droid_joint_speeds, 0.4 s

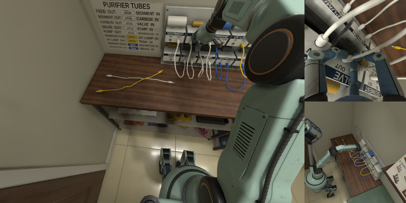R joints 1 26 67 9 48 -114, 675 9 187, 46 10 -88, -31 95 -6, 8, tips 0 -25 131, 5 -2 131, -5 -2 131. Torso joints 173. Base. Head 6 60. Camera 43 215 566, 49 5 -87, 10 -100 0

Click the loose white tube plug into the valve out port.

[0.00, 0.00, 0.01, 0.00, 0.00, 0.00, 0.93, 0.000, -0.032, 0.034, 0.030, 0.017, 0.055, -0.032, 0.017, 0.052, 0.000, 0.000, 0.000, 0.000, 0.00, 0.00]
